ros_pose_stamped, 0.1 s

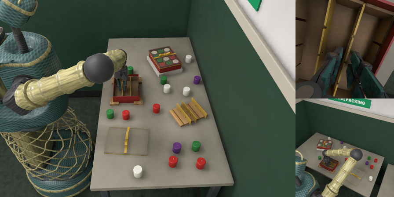R 526 103 42, 1 0 -100, -100 -7 -1, 20. Base. Camera 698 -1057 1098, -1 71 -71, 100 2 1
pose: {position: {x: 0.5260, y: 0.1025, z: 0.0422}, orientation: {x: -0.732, y: 0.682, z: -0.004, w: 0.003}}
gripper: {position: 0.0200}
base: {forward: 0.0000, left: 0.0000, turn_left: 0.000}

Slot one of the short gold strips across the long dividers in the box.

pose: {position: {x: 0.5271, y: 0.1014, z: 0.0790}, orientation: {x: -0.732, y: 0.682, z: -0.004, w: 0.003}}
base: {forward: 0.0002, left: 0.0000, turn_left: 0.000}
